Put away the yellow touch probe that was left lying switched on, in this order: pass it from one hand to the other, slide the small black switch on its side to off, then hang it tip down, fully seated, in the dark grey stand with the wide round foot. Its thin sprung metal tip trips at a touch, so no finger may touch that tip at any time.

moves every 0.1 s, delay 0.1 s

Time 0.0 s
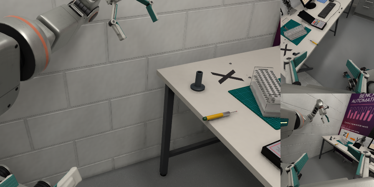C533 R458606339536517592587458474144e382660273 L500589480549582470431515429144e442595553

hold
L501500499
L504502497500499502500
L510505492499498504500
L518510487498497507500
L527516481497495510500
L535523476497493513500
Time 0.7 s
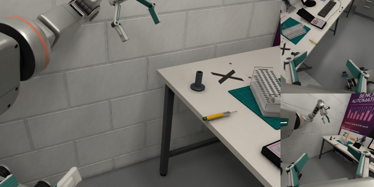C533 R458606339536517592587458474144e382660273 L503591477546584470432512428144e443593552

L542531472497490515500
L548540470497486516500e526472478
L552550471498482517500e529469473
L556559474499478517500e531470469
L558568480500474515500e532472465
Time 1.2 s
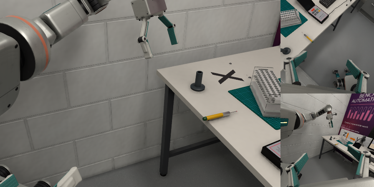C533 R458606339536517592587458474144e382660273 L521605466531591473444494417144e454582544

L559574488501471513500e533475461
L559577498503468510500e532479459
L558575508504467506500e532482456
L557571518506467502500e528484456
L556563526507468498500e525486456
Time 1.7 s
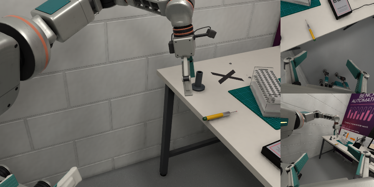C533 R458606339536517592587458474144e382660273 L546635462519597486484489402144e469570526

L554552532507470494500e523489457
L551540535507474491500e520492460
L546529535507478490500e516494465
L541519531506481489500e514495469
L535511525505485490500e510496473
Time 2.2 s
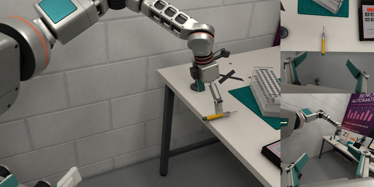C533 R458606339536517592587458474144e382660273 L567657475526596505526498403144e480566508

L527505519504489491500e507497479
L518502513503494494500e504498487
L510501507502497496500
hold
hold
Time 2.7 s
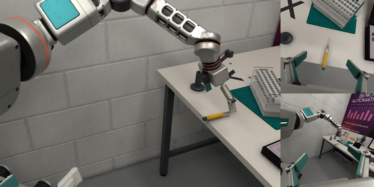C533 R458606339536517592587458474144e382661273 L578660483535593515540500408144e483566500

hold
hold
L503508501500500500460e503509502
L506516503500500500460e506517503
L510527505500500500460e509525502
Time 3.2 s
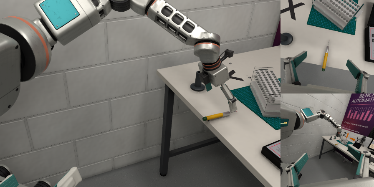C533 R458606339536517592587458474144e382660273 L579660483536592516540500408144e483566500

L513533507500500500460
L513533506500500500460
L511528505500500499460
L508520504500500499460
L506515503500500499482
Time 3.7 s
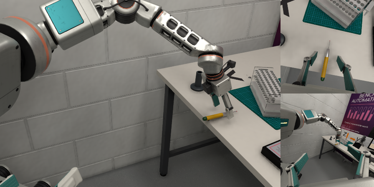C533 R458606339536517592587458474144e382661273 L583672485535592516540500408066e487576499

L504509502
hold
hold
L500500500500500500460
L500501500500500500460
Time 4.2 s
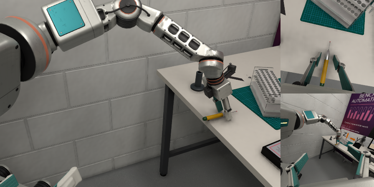C533 R458606339536517592587458474144e382660273 L585676486536592516540500408048e489580498

L500500500500500500465
hold
L500500500
hold
R501500501500500500476 L500499500
R506502505500502497500 L499493499
R513506512500504494460 L497485496499500500500
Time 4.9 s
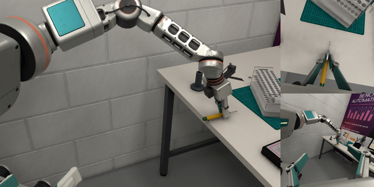C533 R458606339536517592587458474144e382661273 L585676486536592516540500408015e489580498

R524511521499506490463 L492474489498501501500
R533514530499507487467 L486466480497502501500
R539517535498506484500e512520532 L478462468495503502500
R541518537497505483476e514519535 L471462460493503502500
R540519537496503483500 L466465453492504503500
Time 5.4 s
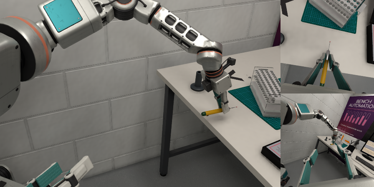C533 R468610348544512589578445469078e385666281 L581666480536593512539497408015e485571500

R538519536496502484481 L464469451491505503500e484476512
R537519535496500485500 L462473449491505503500e487481510
R536519534495499486492 L462475448491505503500
R536518533494497486500 L461476447490505503500
R535518533494496486500 L460478446490506503500
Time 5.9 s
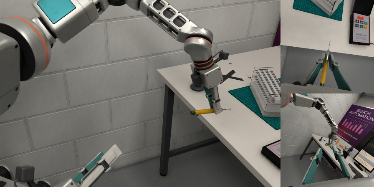C533 R484618364547506588562427471040e392671294 L566653459534594499533487406015e479561504

R535518533494495486500 L459479447490506503500
R535519534493495486500e526493523 L458481447489506504500
R536520534492494486500e529490523 L458482447489506504500e494495506
R536520535492493486500e531486523 L458483448488506504500
R535521535491492486500e533482521 L459484450489506503500
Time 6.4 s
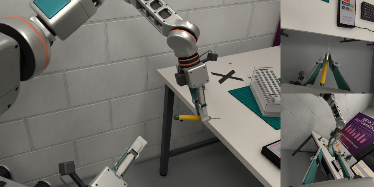C533 R499626378542504591547414483040e403669303 L549644437530594482526474407015e475555506

R534520533491492487500 L462486453489506503500
R530517529492492488500 L467488460490505503500
R525515525493493490500 L472491467492504503500
R518511518495495493500 L480493477494503502500
R512507512496497495500 L487495485496502501500
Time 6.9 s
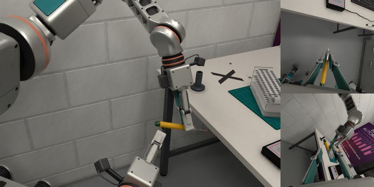C533 R512634392531508595531405498040e416660311 L534638418524591467520462410015e474554506

R507504506 L493497492
hold
L499500499499501500500
hold
hold
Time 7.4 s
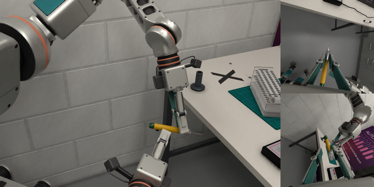C533 R516636395529510595527404502040e420657313 L531637414523590463519459411015e474554507

hold
R502500507500500500489
R504501515
R507502525
R509503529
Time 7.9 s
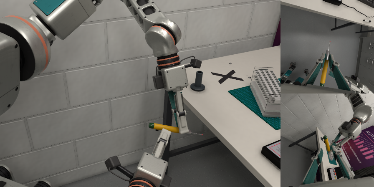C533 R516636397529510595527404502030e420657314 L531637414523590463518458411015e474554507

R510503529
R509502525
R507501519
R504501513
R502501508
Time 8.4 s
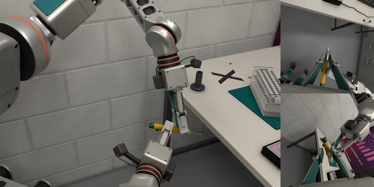C533 R520637408529510595527404502029e424655322 L531637414523590463519458411015e474554507

hold
hold
R500500500500500500471
hold
hold
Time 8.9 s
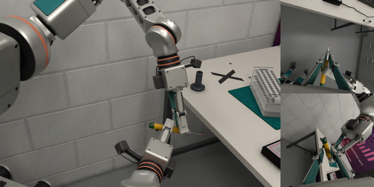C533 R520637410529510595527404502029e424654323 L531637414523590463519458411015e474554507

hold
hold
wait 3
R500500500500500500500 L500500500500500500517
hold
hold
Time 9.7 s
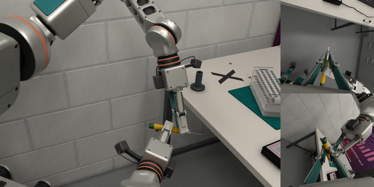C533 R520637410529510595527404502014e424655323 L531637414523590463519458411015e474554507

hold
L500498500
L497491504
R500499500 L494481508500499499500
R500495501500502503500e500501502 L489467513501499498500
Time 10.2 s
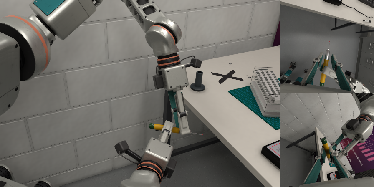C533 R520637410529510595527404502014e424655323 L531636414523590463519458411032e473554507

R501491502499503507500e502499501 L484455516501498497468
R501485505498505513500e505494499 L479448517502498495500
R502481506497507518500e508487497 L475446516502496492500
R502477507497509521500e511482497 L470449513503495488500e462475518
R502476507496509522500e513479497 L466454510504493484500e460472513
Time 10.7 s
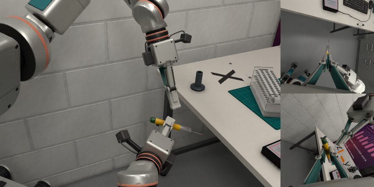C533 R521633411532516594539408502014e426653323 L524618420529589465519458411000e462547515

R502476507497509522500e515476499 L464462506504492482500
R502476507497509522500 L464468503504492481500
R502475507497509522500 L467474500504492483500e469475495
R501475508496509522500 L473480499504494487500e480482494
R502477507496509521500 L483488497e492491495
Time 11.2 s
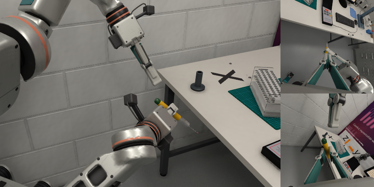C533 R521623414536531588567425500014e432642323 L509602422554580474518459411000e446535518

R503480506497509519500 L494495497
R502482505498507516500 L502502496500501501500
R501486504498505512500 L507507497500501503500
R501492502 L509510497
R500496501 L508510497
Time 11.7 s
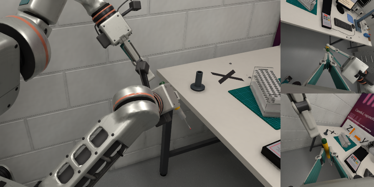C533 R522614417535545582584445494014e438629325 L506600421559577477518460410000e445533516

R500498500500501501500 L505506497
hold
hold
hold
L503504499e506504501
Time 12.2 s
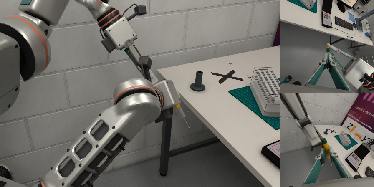C533 R522613417535547581585448493014e438627325 L508602420558578477518460410000e447533514

L505507498e511507500
L508508498e513509500
L509508498e513509500
L508507498
L506508498
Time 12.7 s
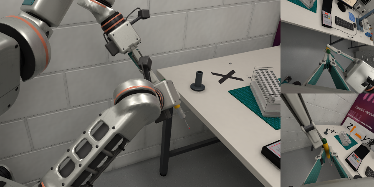C533 R522614417535547581585448493014e438627325 L511605420558578477518460410000e451536514

L506508498
L505508498
L505508498
L504506498
hold
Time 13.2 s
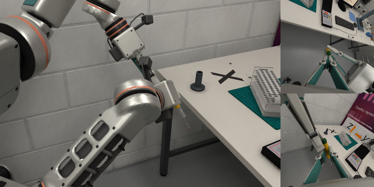C533 R522614417535547581585448493014e438627325 L513608419558578477518460410000e454537513

L501502499
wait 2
L492502500500500499500
R499500500 L485504501501498499540e500500499
R501508490502500504500 L485509509504494497540e503500497
R503518478504501508500 L495514520506489495540e508503494
